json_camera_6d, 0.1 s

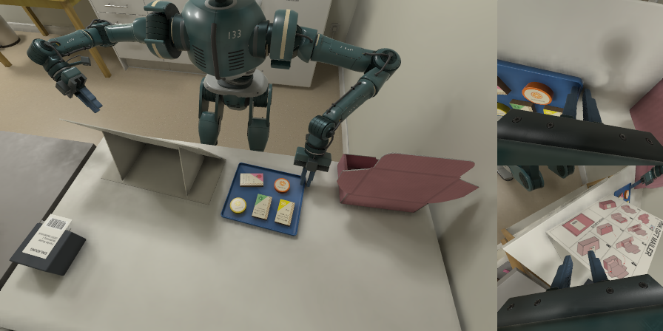R -525 -202 811, 58 73 35, 67 -19 -71, 30. L 198 57 820, -9 81 57, 96 22 -16, 11. Base. Camera 738, -1 -55 -83
{"right": {"position": [-0.525, -0.202, 0.811], "rotation": [0.456, -0.653, 0.605, 0.672, -0.193, -0.715], "gripper": 0.030}, "left": {"position": [0.198, 0.057, 0.820], "rotation": [0.251, -0.539, 0.804, 0.964, 0.216, -0.155], "gripper": 0.011}, "base": [0.000, 0.000, 0.000]}

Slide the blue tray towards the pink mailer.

{"right": {"position": [-0.525, -0.202, 0.811], "rotation": [0.456, -0.653, 0.605, 0.672, -0.193, -0.715], "gripper": 0.030}, "left": {"position": [0.199, 0.056, 0.821], "rotation": [0.251, -0.539, 0.804, 0.964, 0.217, -0.156], "gripper": 0.022}, "base": [0.000, 0.000, 0.000]}
